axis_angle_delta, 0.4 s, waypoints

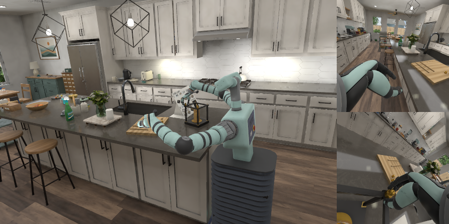R 592 -411 203, 0 0 -100, 77 64 0, 22, tips 12 22 105, 21 57 106, 6 56 105. L 562 299 250, 18 -74 -64, -97 -23 0, 13, tips 13 -21 104, 13 -58 106, 6 -37 62. Base. Camera -251 1393 786, 47 -82 -31, -87 -48 -6

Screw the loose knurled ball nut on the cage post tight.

right position: 0.1 0.1 -0.1; rotation: 0.01 0.00 1.00 21.5; gripper: 0.0; thumb: 0.1 1.1 -0.2; index: -0.1 -0.7 -0.1; middle: -0.1 -0.6 -0.2
left position: 0.0 0.1 0.0; rotation: -0.96 -0.02 -0.27 0.1; gripper: 1.3; thumb: 0.0 0.1 0.0; index: 0.0 0.1 0.0; middle: 0.0 0.0 0.0
base: 0.0 0.0 0.0
